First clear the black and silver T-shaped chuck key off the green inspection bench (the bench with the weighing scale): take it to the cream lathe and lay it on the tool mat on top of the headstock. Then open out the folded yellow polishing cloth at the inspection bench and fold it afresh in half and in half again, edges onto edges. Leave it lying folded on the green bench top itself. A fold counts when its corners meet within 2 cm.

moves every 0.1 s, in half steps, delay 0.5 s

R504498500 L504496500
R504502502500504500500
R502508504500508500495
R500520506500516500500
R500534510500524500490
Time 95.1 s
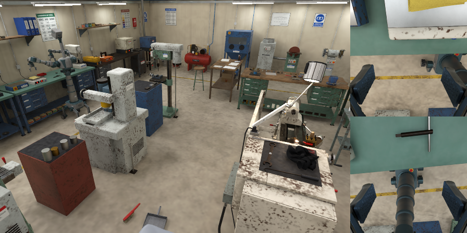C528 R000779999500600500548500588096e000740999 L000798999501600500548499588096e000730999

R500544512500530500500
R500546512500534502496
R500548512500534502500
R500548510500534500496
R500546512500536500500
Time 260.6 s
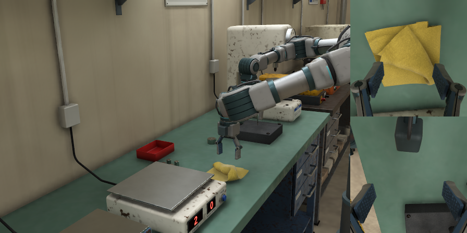C515 R573612617500600500416500554096e639546660 L548640584500600500572500431074e547568505

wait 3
L504504501500502500503
L507512507500502500507
L510524515500504500500
L513534518500506502503
L515538518
L512538516500504500500
L508534511
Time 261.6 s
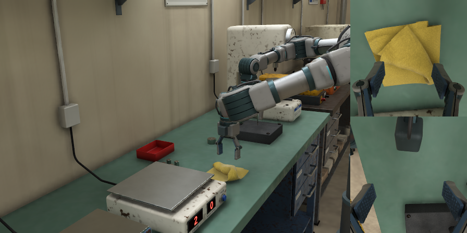C515 R573612617500600500416500554096e639546660 L548641584500600500572500430077e548569506

L505526503
L504518499
L502510500500500502493
hold
L504496499500500500489
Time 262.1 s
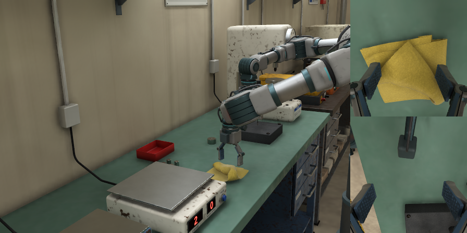C515 R573612617500600500416500554096e639546660 L551651589500600500569500427081e551574512

L502494498
L500492498500500500490
hold
L504494499500500502490
L504494499500500502490
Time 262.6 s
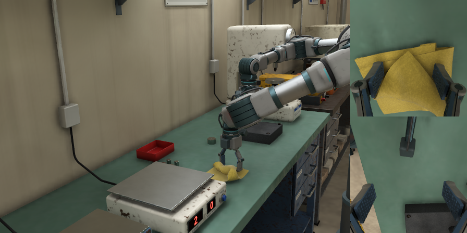C515 R573612617500600500416500554096e639546660 L551655589500600500569500427072e552576512

L502492498500500500490
L502492500500500500490
L502494500502500500490
L502494500502500500487
L502496498500500500490
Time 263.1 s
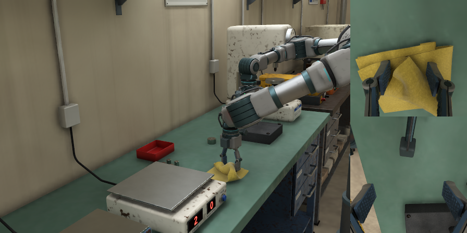C515 R573612617500600500416500554096e639546660 L551655589499600500569500427047e552576512

L502496500500500500490
L502496500500500500490
L502496500500500500493
L502496498500500500495
hold
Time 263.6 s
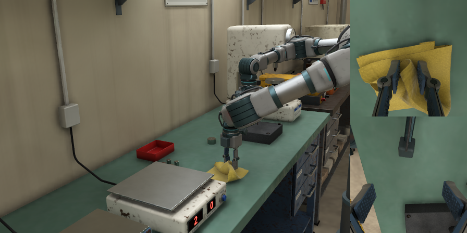C515 R573612617500600500416500554096e639546660 L551654589500600500569501427022e551575512

hold
hold
L500492498500502500500
L497484496502502498500
L495474493503502495500
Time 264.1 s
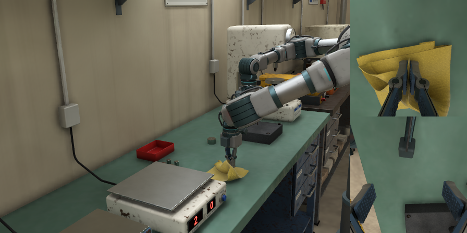C515 R573612617500600500416500554096e639546660 L551653589500600500569500427002e551575511

L494466487505504495500
L490464485507506493500
L486466484507510491500
L481470480507512491500
L477472479509514491500
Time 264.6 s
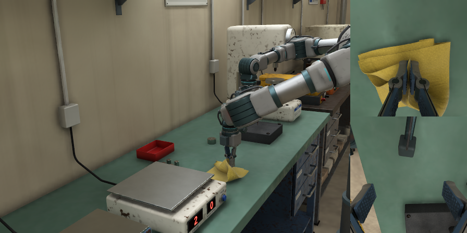C515 R573612617500600500416500554096e639546660 L550651588502600501568500426002e550574510

L475476479508516489500
L473480480508518489500
L469488480507520489500e497490490
L467496482506522487500e498494500
L466502485506524487500
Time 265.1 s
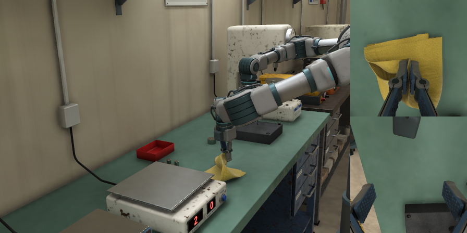C515 R573612617500600500416500554096e639546660 L546643584510599508561500420002e548570501

L468508486507524489500
L470514488505524489500
L472518490505522489500
L475520495503520492500
L477522495501518494500
